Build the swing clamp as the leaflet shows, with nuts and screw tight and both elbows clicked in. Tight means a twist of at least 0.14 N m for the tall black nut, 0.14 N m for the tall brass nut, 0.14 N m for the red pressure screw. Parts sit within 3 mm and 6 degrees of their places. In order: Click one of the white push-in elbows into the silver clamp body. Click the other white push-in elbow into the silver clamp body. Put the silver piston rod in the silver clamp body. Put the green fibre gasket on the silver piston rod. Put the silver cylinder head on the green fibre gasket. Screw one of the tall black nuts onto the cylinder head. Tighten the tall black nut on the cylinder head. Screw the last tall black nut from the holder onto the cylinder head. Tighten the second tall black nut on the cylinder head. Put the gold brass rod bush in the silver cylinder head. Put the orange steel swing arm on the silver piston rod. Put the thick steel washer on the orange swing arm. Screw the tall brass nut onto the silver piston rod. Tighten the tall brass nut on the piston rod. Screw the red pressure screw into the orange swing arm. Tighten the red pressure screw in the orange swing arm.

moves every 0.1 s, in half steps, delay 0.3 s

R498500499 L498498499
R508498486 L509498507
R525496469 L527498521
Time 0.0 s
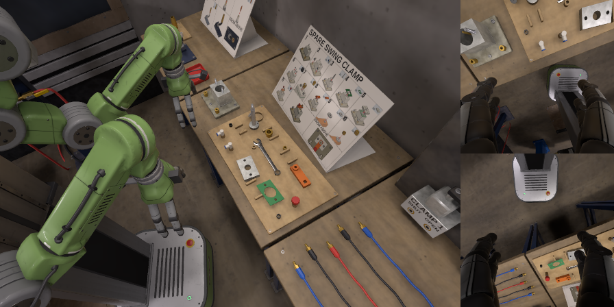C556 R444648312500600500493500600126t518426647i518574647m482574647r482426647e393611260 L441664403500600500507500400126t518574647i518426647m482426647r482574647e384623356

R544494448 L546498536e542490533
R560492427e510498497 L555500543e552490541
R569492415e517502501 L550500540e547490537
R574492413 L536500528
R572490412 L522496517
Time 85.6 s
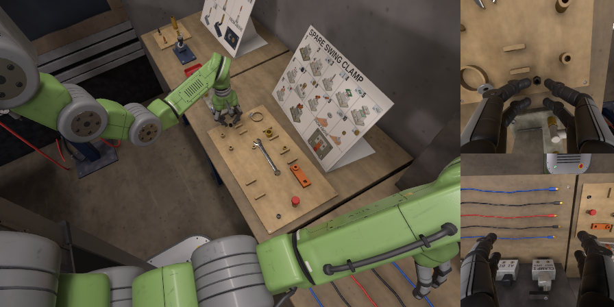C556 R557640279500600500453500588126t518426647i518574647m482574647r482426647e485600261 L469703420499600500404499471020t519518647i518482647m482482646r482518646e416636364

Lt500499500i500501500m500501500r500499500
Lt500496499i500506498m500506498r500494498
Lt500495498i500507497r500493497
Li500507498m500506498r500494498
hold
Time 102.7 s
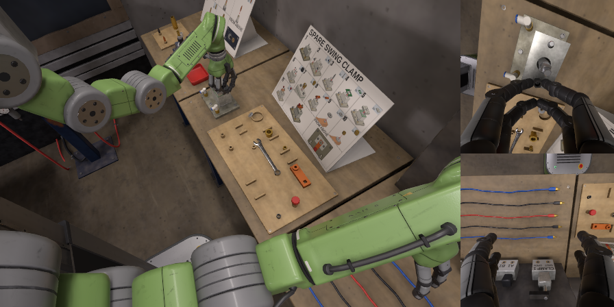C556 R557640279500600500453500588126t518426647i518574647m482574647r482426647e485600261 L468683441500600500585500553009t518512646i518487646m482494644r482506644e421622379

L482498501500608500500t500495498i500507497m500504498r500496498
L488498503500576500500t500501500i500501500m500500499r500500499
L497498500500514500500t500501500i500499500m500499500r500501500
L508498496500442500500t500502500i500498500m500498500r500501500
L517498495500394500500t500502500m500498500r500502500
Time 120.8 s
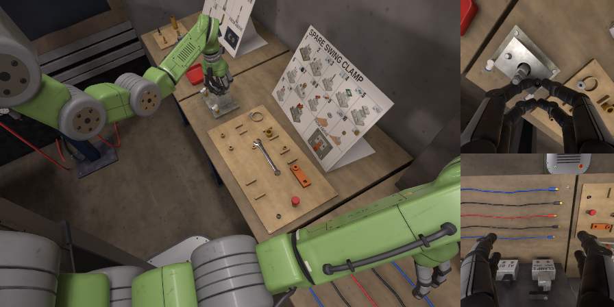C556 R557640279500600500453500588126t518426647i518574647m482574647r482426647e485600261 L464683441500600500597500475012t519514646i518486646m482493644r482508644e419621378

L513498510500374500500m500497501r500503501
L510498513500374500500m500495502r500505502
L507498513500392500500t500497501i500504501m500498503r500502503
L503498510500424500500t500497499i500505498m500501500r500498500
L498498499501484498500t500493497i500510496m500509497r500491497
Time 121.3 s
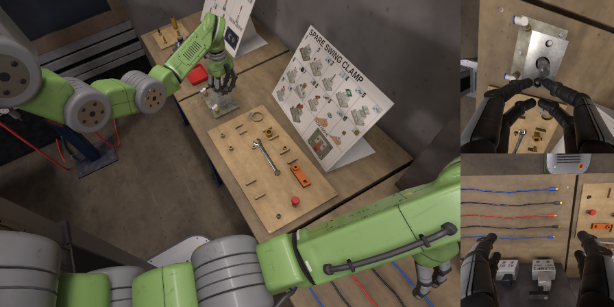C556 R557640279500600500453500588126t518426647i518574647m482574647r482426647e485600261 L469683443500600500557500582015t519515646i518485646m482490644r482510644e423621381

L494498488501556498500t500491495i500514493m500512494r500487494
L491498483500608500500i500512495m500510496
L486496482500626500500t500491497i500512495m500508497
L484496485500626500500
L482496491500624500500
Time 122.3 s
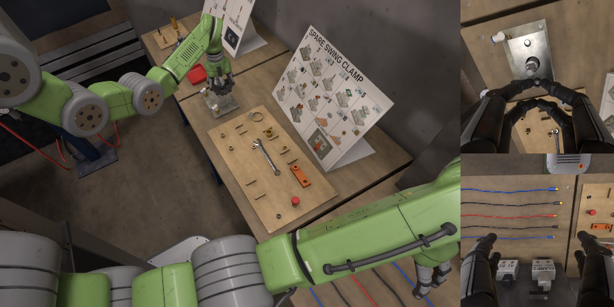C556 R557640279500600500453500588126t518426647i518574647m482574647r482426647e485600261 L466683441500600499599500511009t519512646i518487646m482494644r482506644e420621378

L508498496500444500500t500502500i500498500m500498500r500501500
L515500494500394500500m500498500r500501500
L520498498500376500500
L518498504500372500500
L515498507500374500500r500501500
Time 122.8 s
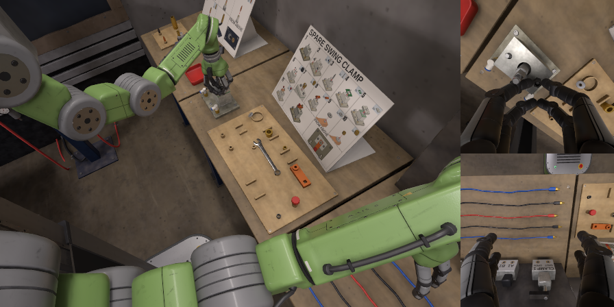C556 R557640279500600500453500588126t518426647i518574647m482574647r482426647e485600261 L464683441501600500597499474012t519514646i518486646m482493644r482507644e419621378

L513498510500374500500
L510498513500374500500m500496501r500504501
L506498512500392500500t500497501i500503501m500497503r500503503
L502498507500426500500
L500498500500486500500t499500500i500501500m500498501r500502501
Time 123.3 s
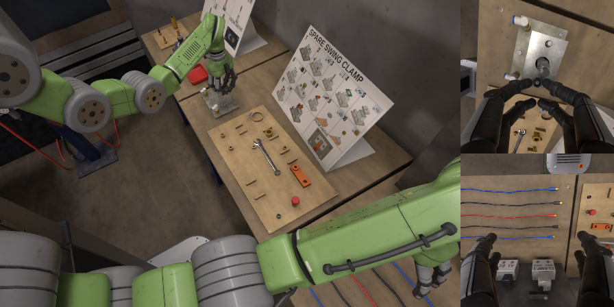C556 R557640279500600500453500588126t518426647i518574647m482574647r482426647e485600261 L469683442500600500566500575014t519515646i518484646m482491644r482509644e422621380

L496498489500556500500t500497497i500505497m500505497r500496497
L491500483500606500500t500493496i500510495m500510495r500490495
L486498482500624500500i500511495m500510495
L484498485500626500500t500492497i500511496m500508497r500492497
L480498490501626498500t500492497i500512496m500507497r500492497
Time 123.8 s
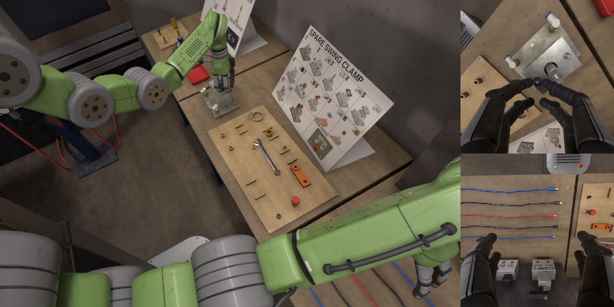C556 R557640279500600500453500588126t518426647i518574647m482574647r482426647e485600261 L470683444500600500535500594012t518514646i518486646m482489646r482511646e423620382

L479498494501626498500t500492497
L478496498500626500500t500492497i500512495m500508497
L482496501500608500500t500496499i500506498m500504499r500496499
L488498503500574500500t500500499i500500499m500501500r500501500
L494498501500542500500t500501500i500499500m500499500
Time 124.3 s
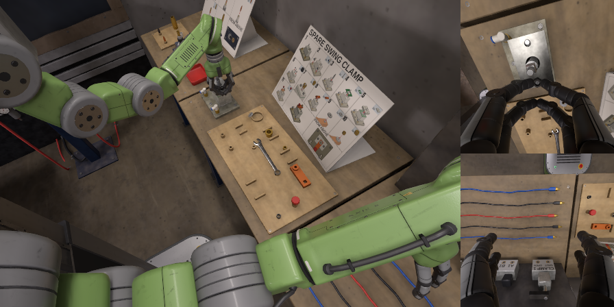C556 R557640279500600500453500588126t518426647i518574647m482574647r482426647e485600261 L465683441500600500600500500008t519512645i518487646m482494643r482506644e419622378

Lt500501500i500498500m500498500r500502500
Lt500501500
hold
hold
Lt500499500
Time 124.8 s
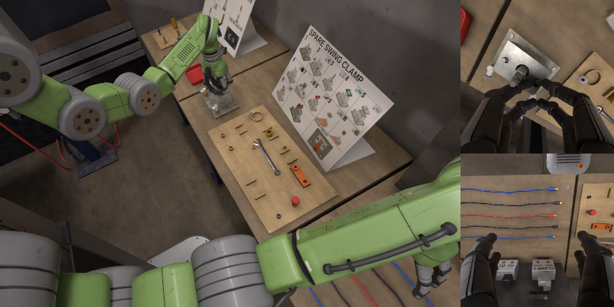C556 R557640279500600500453500588126t518426647i518574647m482574647r482426647e485600261 L463683441500600500589500454012t519513646i518485646m482493644r482508644e419621378

L498498499500492500500
L505498497500452500500
L512498494500406500500
L518498496500380500500i500501500
L517498501500374500500
L516498505500374500500i500502499
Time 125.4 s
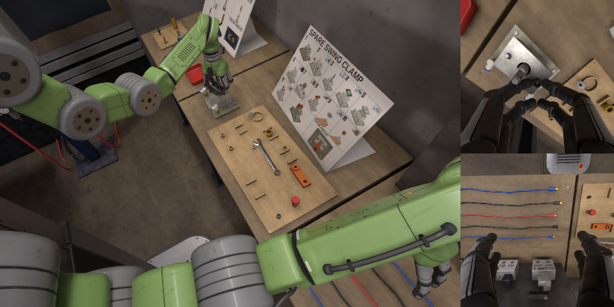C556 R557640279500600500453500588126t518426647i518574647m482574647r482426647e485600261 L464683441500600500597500474013t519513646i518485646m482492644r482508644e419621378

L514498508500374500500t500500499
L511498511500374500500
L509498515500380500500t500502501i500498501m500497502r500503502
L504498511500408500500t500498500i500503500m500500501r500500501
L501498506500450500500t500493498i500509497m500506498r500494498
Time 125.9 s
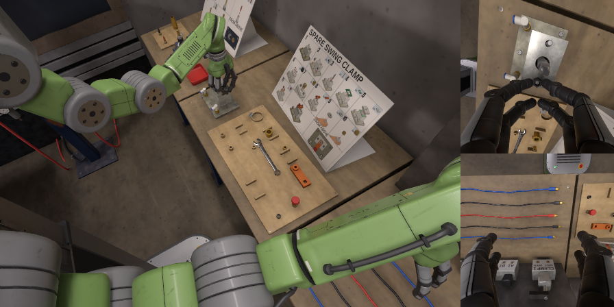C556 R557640279500600500453500588126t518426647i518574647m482574647r482426647e485600261 L469683442500600500566500575012t519514645i518486645m482492644r482508644e422621380

L497498495500522500500t500490497i500514495m500512495r500488495
L493496487500584500500t500491497
L489498481503618500500t500491497i500513495m500509496r500491496
L485498483501626498500m500509496r500491496
L483496486500626500500i500514494
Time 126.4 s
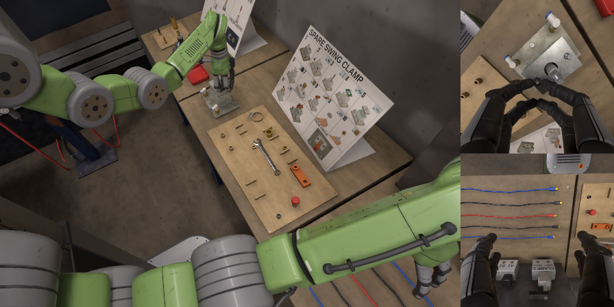C556 R557640279500600500453500588126t518426647i518574647m482574647r482426647e485600261 L470683444500600499535501594009t519512646i518487646m482494644r482506644e423620382

L479498491500626500500i500513495
L480498497500626500500m500508497r500492497
L480498500500622500500t500494498i500509497m500506498r500494498
L484498500500592500500t500498499i500503499m500502499r500498499
L492498501500550500500t500501500i500500499m500500499r500500499
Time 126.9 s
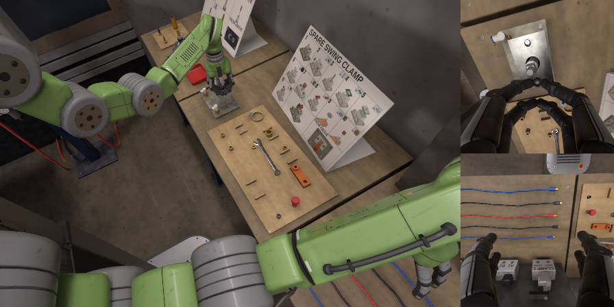C556 R557640279500600500453500588126t518426647i518574647m482574647r482426647e485600261 L466683441500600500599500512009t519512646i518487646m482494644r482506644e420622378

L501498498500478500500t500501500i500499500m500499500r500501500
L511498496500416500500t500502500i500499500m500498500r500502500
L518498496500382500500t500502500i500498500m500498500r500502500
L518498499500374500500
L516498505500374500500
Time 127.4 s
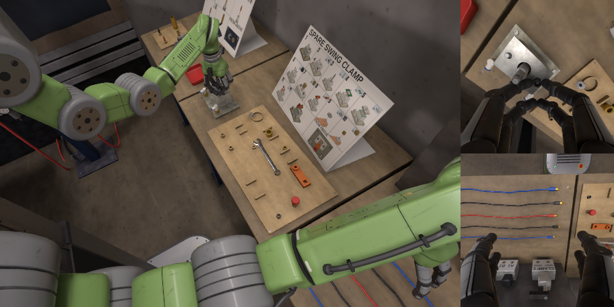C556 R557640279500600500453500588126t518426647i518574647m482574647r482426647e485600261 L464683441500600500597500475012t518514646i518486646m482493644r482507644e419621378

L514498508500374500500
L513498513500374500500i500501500m500496501r500503501
L510498513500380500500t500498500m500497502r500503502
L504498511500408500500t500496500i500503500
L499498504500450500500i500503500
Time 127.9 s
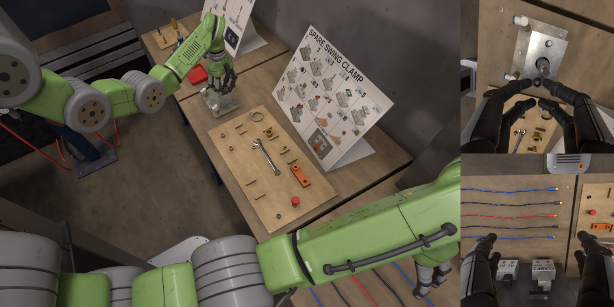C556 R557640279500600500453500588126t518426647i518574647m482574647r482426647e485600261 L469683442500600500566500575016t518516646i518484646m482491644r482509644e422621380

L497498495500522500500t500499500i500499500
L491498485500584500500t500496498i500505498m500505498r500495498
L488498480501618498500t500493497i500511496m500511496r500489496
L485498483501626498500t500491496i500514495m500513494r500487494
L483498486500626500500t500491496
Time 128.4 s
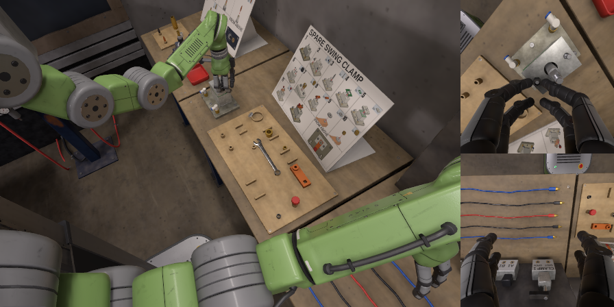C556 R557640279500600500453500588126t518426647i518574647m482574647r482426647e485600261 L470683444500600500535500594013t518513647i518485646m482488646r482512646e423620382

L482498491500626500500t500490496m500509496r500491496
L481498495500626500500m500508497
L480498500500620500500t500493498i500509497m500506498r500494498
L484498500500592500500t500498499i500503499m500502499r500498499
L492498501500550500500t500501500i500500499m500500499r500501500
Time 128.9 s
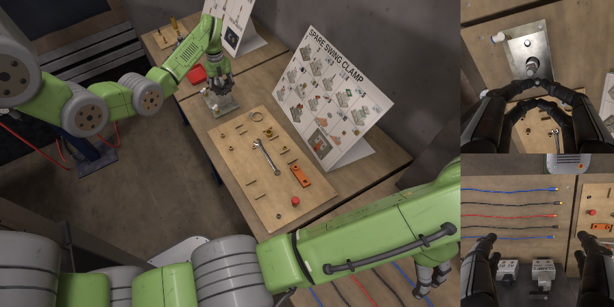C556 R557640279500600500453500588126t518426647i518574647m482574647r482426647e485600261 L466683441500600500599500511008t519512646i518488645m482494644r482506644e420622378

L502498497500478500500t500502500i500499500m500499500r500501500
L511498496500416500500t500502500i500499500m500498500r500502500
L518498496500382500500t500502500i500499500
L518498499500374500500
L518498504500374500500
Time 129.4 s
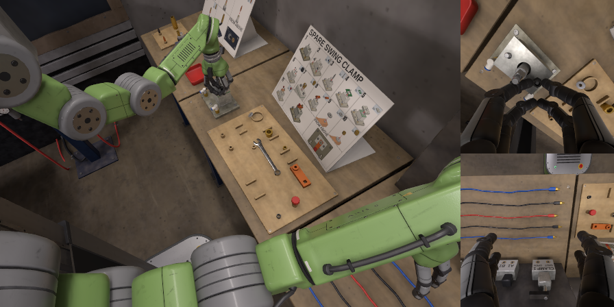C556 R557640279500600500453500588126t518426647i518574647m482574647r482426647e485600261 L464683441500600500597500475012t519514646i518486646m482493644r482508644e419621378

L514498508500374500500t500499500
L513498513500374500500t500499500m500497500r500503500
L509498515500380500500t500498500i500501501m500497502r500503502
L504498511500408500500t500497500i500503501
L499498504500448500500t500499500i500501500m500499501r500501501
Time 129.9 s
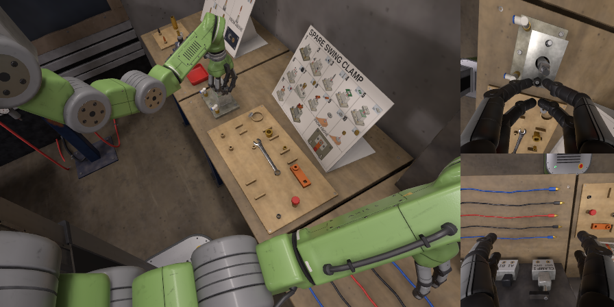C556 R557640279500600500453500588126t518426647i518574647m482574647r482426647e485600261 L469683442500600500566500575014t519515646i518485646m482491644r482509644e422621380

L495498493500522500500t500495498i500507497m500506498r500494498
L491498485500586500500t500491496i500512495m500511495r500489495
L489498481501620498500i500512495m500511495r500489495
L485498483501624498500t500490496i500513495m500509496r500491496
L481496488500626500500
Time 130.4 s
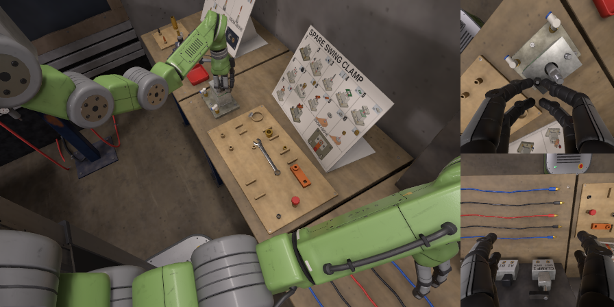C556 R557640279500600500453500588126t518426647i518574647m482574647r482426647e485600261 L469683443500600499544501590011t519513646i518487646m482493644r482507644e423621381

L481498492502626501500
L480498497500626500500
L480496500500620500500t500493498i500510497m500506498r500494498
L484498500500592500500t500498499i500503499m500502499r500498499
L492498501501550498500t500501500i500499500m500499500r500501500
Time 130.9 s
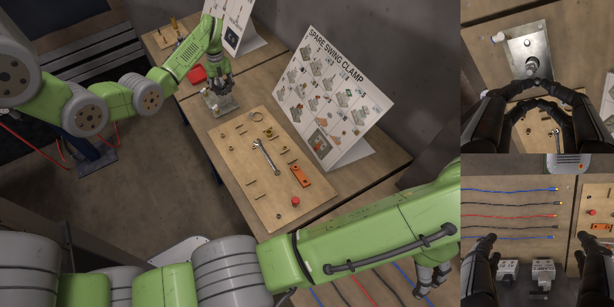C556 R557640279500600500453500588126t518426647i518574647m482574647r482426647e485600261 L465683441500600500600500500009t519512646i518487646m482494643r482506644e420622378

L501498498500478500500t500502500m500499500r500501500
L511498496500416500500t500502500i500499500m500498500r500502500
L518498496500382500500
L520498500500374500500i500499500
L516498505500374500500
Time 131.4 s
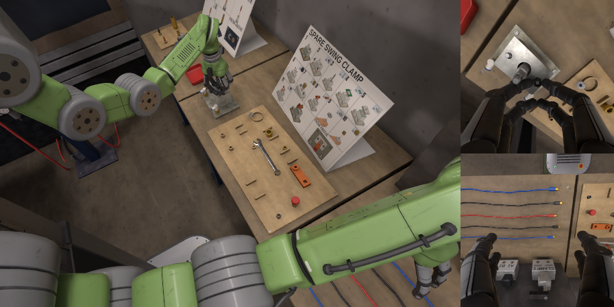C556 R557640279500600500453500588126t518426647i518574647m482574647r482426647e485600261 L464683441500600500597500475013t519514646i518486646m482493644r482508644e419621378

L514498508500374500500
L511498511500374500500
L510498513500380500500t500498500i500502500m500497502r500503502
L504498511500408500500i500503499m500498501r500502501
L501498506501450498500t500495498i500508497m500504499r500496499
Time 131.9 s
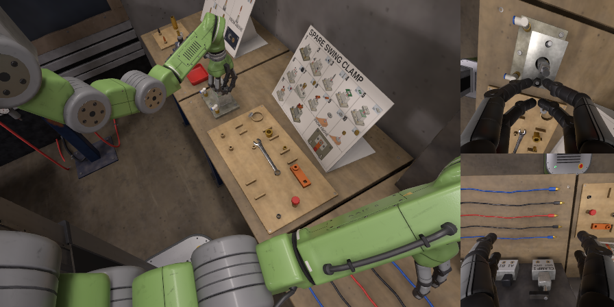C556 R557640279500600500453500588126t518426647i518574647m482574647r482426647e485600261 L469683442500600500566500575015t519515646i518485646m482491644r482509644e422621380

L497498495501522498500t500491497i500514495m500511496r500489496
L491498485500586500500t500491496i500514494m500511495r500489495
L489496481500618500500t500491496m500509496r500491496
L485496483500624500500t500491496i500513495
L483496486500626500500
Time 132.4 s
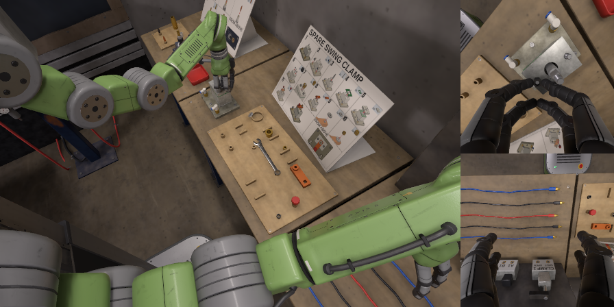C556 R557640279500600500453500588126t518426647i518574647m482574647r482426647e485600261 L469683443500600500544500590009t519512646i518488646m482494644r482506644e423621381

L482498491500626500500
L481498495500626500500
L480498500501620498500t500493498i500510497m500506498r500493498
L484498500501592498500t500498499i500504499m500502499r500498499
L492496501500558500500t500501500i500500499m500499500r500501500
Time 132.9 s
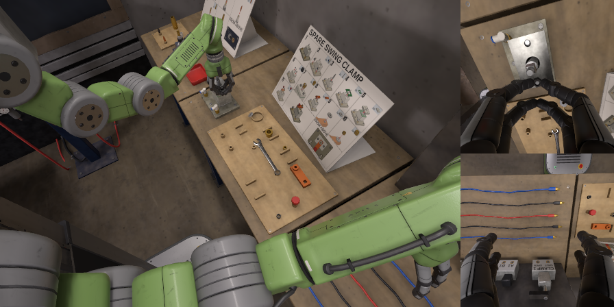C556 R557640279500600500453500588126t518426647i518574647m482574647r482426647e485600261 L466683441500600500599500512008t519512646i518488646m482494644r482506644e420622378

L496498499500528500500t500501500i500499500
L497498500500510500500t500502500i500499500m500498500r500502500
hold
hold
L505498494500450500500
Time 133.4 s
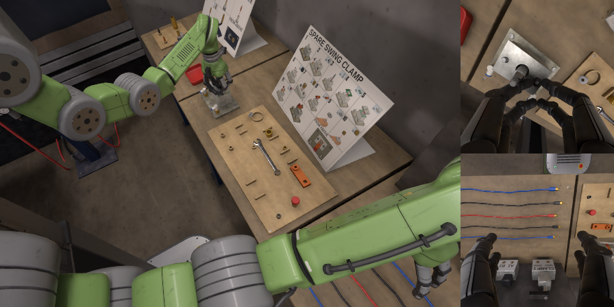C556 R557640279500600500453500588126t518426647i518574647m482574647r482426647e485600261 L463683441500600500589500454012t519513646i518486646m482493644r482508644e419621378

L513498493500402500500
L518498496500376500500m500497500r500503500
L519498502500374500500
L516498505500374500500i500500499
L515498507500374500500
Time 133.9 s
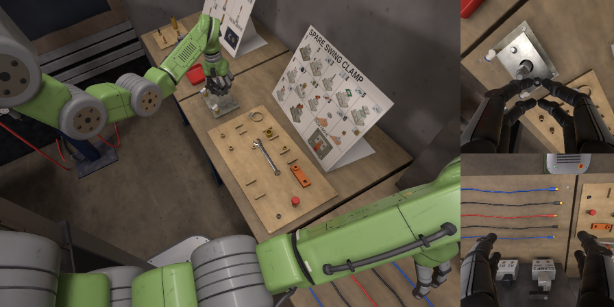C556 R557640279500600500453500588126t518426647i518574647m482574647r482426647e485600261 L465683441500600500600500495014t519515646i518485646m482491644r482509644e419621378

L511498511500374500500
L509498515500380500500t499499501i500501501m500498503r500502503
L504498511500408500500t499497501i500503501m500500503r500500503
L501498506500450500500m500500502
L497498495500522500500t500498498i500504498m500503498r500497498
